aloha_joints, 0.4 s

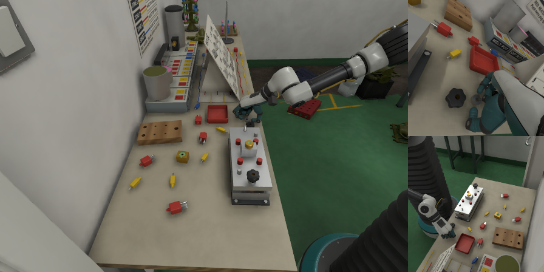R joints -14 43 71 15 -32 51, 324 -614 -3, 3 -2 -100, 75 -66 3, 19, tips 17 23 106, 17 71 108, 6 43 74, -10 40 63, -22 40 58. Torso joints 443. Base. Camera 696 -2 550, -22 -71 -67, -94 33 -4
[-0.241, 0.759, 1.246, 0.269, -0.556, 0.890, 0.20, 0.017, 0.023, 0.106, 0.017, 0.071, 0.108, 0.006, 0.043, 0.074, -0.010, 0.040, 0.063, -0.022, 0.040, 0.058, 0.443, 0.000, 0.000, 0.000]

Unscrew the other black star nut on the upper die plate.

[-0.264, 0.782, 1.291, 0.264, -0.589, 0.930, 0.27, 0.016, 0.018, 0.107, 0.016, 0.076, 0.108, 0.006, 0.044, 0.074, -0.010, 0.040, 0.066, -0.021, 0.040, 0.059, 0.443, 0.000, 0.000, 0.000]
